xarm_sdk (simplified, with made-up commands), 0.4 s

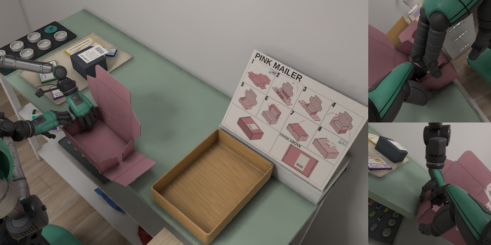R 365 121 871, 41 -2 -91, 91 -5 42, 61, tips 15 9 124, 21 84 125, 5 86 123, -12 85 122, -28 87 109. L 450 109 826, 0 0 -100, 8 100 0, 6, tips 15 -37 124, 21 -58 125, 3 -59 125, -13 -60 121, -28 -58 109. Base. Camera -13 -837 1947, 49 44 -75, 67 -74 0
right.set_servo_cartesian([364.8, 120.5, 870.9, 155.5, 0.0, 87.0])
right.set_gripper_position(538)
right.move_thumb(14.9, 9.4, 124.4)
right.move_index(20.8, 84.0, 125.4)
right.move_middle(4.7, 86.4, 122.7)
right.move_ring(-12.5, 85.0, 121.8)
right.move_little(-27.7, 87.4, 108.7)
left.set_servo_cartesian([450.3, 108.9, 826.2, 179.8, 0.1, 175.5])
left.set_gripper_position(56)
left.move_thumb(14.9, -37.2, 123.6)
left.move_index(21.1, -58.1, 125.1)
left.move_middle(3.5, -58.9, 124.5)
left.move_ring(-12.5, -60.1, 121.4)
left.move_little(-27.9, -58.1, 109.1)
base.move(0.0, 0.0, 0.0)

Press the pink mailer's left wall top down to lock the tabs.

right.set_servo_cartesian([367.1, 115.4, 857.8, 158.1, 0.5, 86.6])
right.set_gripper_position(522)
right.move_thumb(14.8, 9.5, 124.4)
right.move_index(20.7, 84.2, 125.4)
right.move_middle(3.1, 81.6, 128.6)
right.move_ring(-12.5, 85.2, 121.8)
left.set_servo_cartesian([450.4, 109.5, 823.8, 179.7, -0.3, 175.4])
left.set_gripper_position(0)
left.move_thumb(16.9, -44.6, 121.0)
left.move_index(20.5, -51.8, 122.8)
left.move_middle(4.0, -56.0, 123.2)
left.move_little(-28.9, -58.1, 109.1)
base.move(0.0, -0.1, 0.0)
